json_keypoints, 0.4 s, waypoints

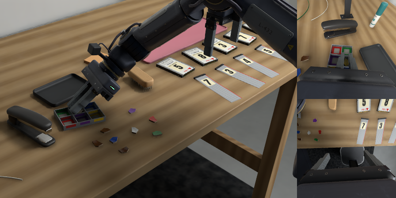R 438 83 197, 0 0 -100, 0 -100 0, 110. L 670 372 27, 28 69 -67, 93 -38 0, 13. Camera -101 1061 720, 52 -67 -54, -76 -65 7
{"right": {"points": [438.1, 83.6, 317.2, 437.9, 148.3, 197.1, 437.8, 18.3, 197.3]}, "left": {"points": [636.5, 289.4, 107.1, 685.7, 365.7, 27.0, 655.1, 378.2, 26.9]}}

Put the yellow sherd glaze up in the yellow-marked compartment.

{"right": {"points": [437.9, 83.5, 317.2, 437.8, 148.4, 197.1, 437.8, 18.4, 197.2]}, "left": {"points": [637.2, 288.0, 102.9, 685.3, 363.9, 21.6, 654.6, 376.0, 21.5]}}
